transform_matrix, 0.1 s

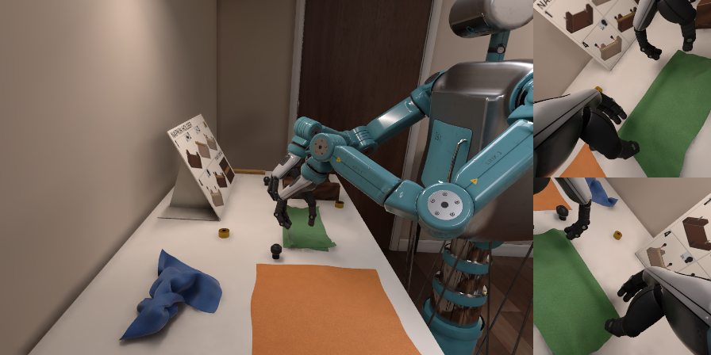R 535 -110 58, -23 -2 -97, 94 26 -23, 46, tips 15 16 124, 21 77 125, 4 77 125. L 515 76 59, -22 2 -97, -94 27 22, 46, tips 15 -16 125, 21 -77 125, 4 -77 125. Base. Camera 605 895 436, 0 -95 -30, -100 -2 4
right matrix: -0.262 0.937 -0.232 0.535 0.964 0.263 -0.025 -0.110 0.038 -0.230 -0.972 0.058; gripper: 0.046; thumb: 0.015 0.016 0.124; index: 0.021 0.077 0.125; middle: 0.004 0.077 0.125
left matrix: -0.270 -0.936 -0.225 0.515 -0.962 0.272 0.023 0.076 0.039 0.222 -0.974 0.059; gripper: 0.046; thumb: 0.015 -0.016 0.125; index: 0.021 -0.077 0.125; middle: 0.004 -0.077 0.125
base: 0.000 0.000 0.000

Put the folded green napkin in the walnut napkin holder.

right matrix: -0.506 0.843 -0.184 0.540 0.861 0.508 -0.044 -0.090 0.057 -0.181 -0.982 0.065; index: 0.021 0.078 0.125
left matrix: -0.510 -0.840 -0.186 0.494 -0.858 0.511 0.042 0.057 0.060 0.181 -0.982 0.065; index: 0.021 -0.077 0.126; middle: 0.004 -0.078 0.125
